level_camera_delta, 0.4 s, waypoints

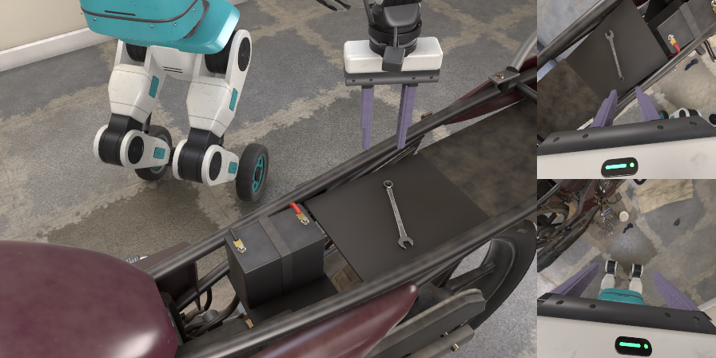R -440 312 863, 0 100 0, -95 0 31, 128. L 156 543 604, 3 100 -4, -100 3 4, 43. Camera 1354, -4 72 69, 100 5 0

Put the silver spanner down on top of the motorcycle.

R500500500500500500500 L491484515501500501517
